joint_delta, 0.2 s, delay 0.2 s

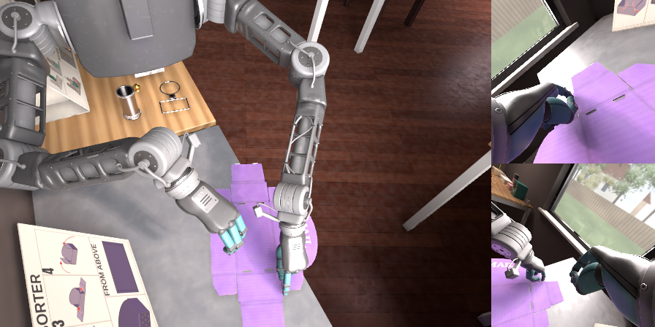R joints 64 21 -54 94 40 -71 30, 640 4 1005, 21 11 -97, 86 46 24, 0, tips 21 65 112, 21 73 125, -2 71 124, -13 70 121. L joints 81 28 -107 66 66 -36 42, 705 149 768, 0 -1 -100, -97 25 0, 0, tips 32 -78 95, 28 -111 121, 5 -40 64, -10 -38 59. Torso joints 277. Base. Camera 863 -110 1607, -49 31 -81, 44 90 7

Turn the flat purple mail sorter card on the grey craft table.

R500501500501500500501500t500500500i501499500m500498499r501504501 L498485503577439473549500t500500500i501503501m500501500r500500500 B500500500
